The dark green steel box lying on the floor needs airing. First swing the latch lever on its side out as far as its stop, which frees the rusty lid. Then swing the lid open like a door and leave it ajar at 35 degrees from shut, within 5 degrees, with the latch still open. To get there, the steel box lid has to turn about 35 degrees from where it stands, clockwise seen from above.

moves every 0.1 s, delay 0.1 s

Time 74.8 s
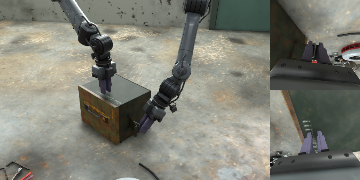C529 R467647513504600503572495569017e413550572 L506677483448584485528500404018e559556533

R477485484506500494500
R473494481507500494500 L501496499
R473502481507500495500 L506490500
R474507481507500494500 L513480502
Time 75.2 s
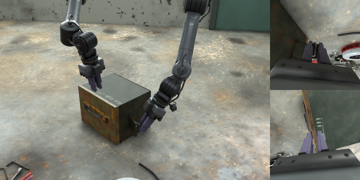C529 R457641506513598512571482568017e432554576 L506676484448584485528500404018e560556534

R474510482507499493500e536517451 L515469504500501499500
R479513485508499492500e536513448 L512460504501502498500e521482529
R486516491509500492500e529508450 L507454503501502497500e522481528
R494519495509500491500e513505459 L504452502501503497500e513480528
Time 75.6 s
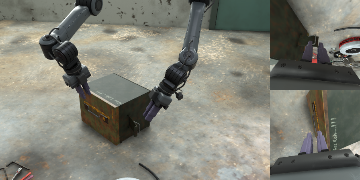C529 R447646500524594523568467565017e449562556 L511661485450585486526500403018e566550545

R498520498509499491500e497503468 L500452503501503496500
R499520501508499492500e488502475 L489459512501503495500
R499520504508500492500e483501479 L477470521501503495500e504483518
R501521506509500492500e479499479 L469486530501503496500e508491508
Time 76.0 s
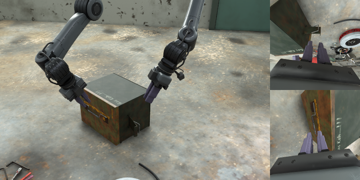C529 R447655499537586535562449560017e450563541 L510641489455589490522500402018e569540557

R504521506509500491500 L467501535501503496500
R505520505508500492500 L467507535501503496500
R504519504507500493500 L465508533501503496500e495505496
R502515503505500494500 L471507528500502497500e499508492
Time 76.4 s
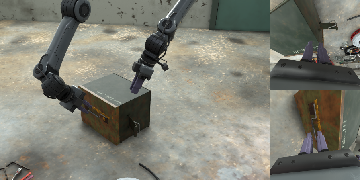C529 R449665502548575546554433552017e439562530 L495641504460592493517500401018e568537560

R501510503504500496500 L481505520500501498500e499507493
R503505502502500498500 L491502511e499504495
L498501503e500502498
L501500501
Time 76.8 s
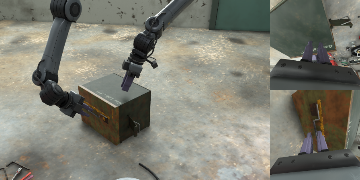C529 R449668503552569550550428548017e432559521 L487643511463593494516500401018e568540557

hold
hold
R499500500
L499501499
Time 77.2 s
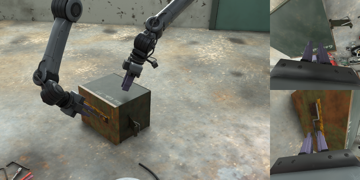C529 R449668503552570550550428548017e432560521 L487643511463593494516500401018e568540557

L499501499
hold
hold
R503504503 L500507501
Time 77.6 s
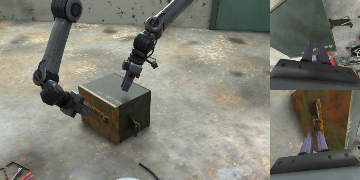C529 R449668503552570550550428548017e432560521 L487643511463593494516500401018e568540557

R506508505 L500513501
R507508506 L500513500
R506507505 L500510500e502507491
R504506504 L500508500e506508490
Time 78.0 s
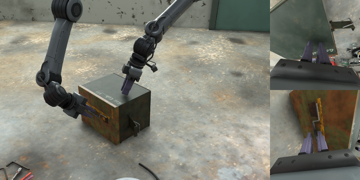C529 R452671505552570550550428548017e433560521 L487648511463593494516500401018e567542555

R503504502 L501507500e505506492
R503504502 L500505499e502504495
R503504503 L500507500
R503503503500500500483
